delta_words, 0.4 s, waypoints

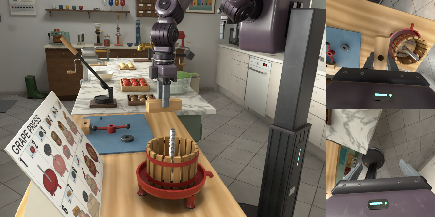R 385 105 1718, 0 100 0, 76 0 65, 110. L 7 259 874, 1 100 0, 32 0 -95, 36. Base. Camera 500, 1 31 95, 100 -3 0

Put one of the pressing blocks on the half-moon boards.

R right 0 tipaway 0 L right 24 up 10 near 111 cw 10 close 13 B500500500
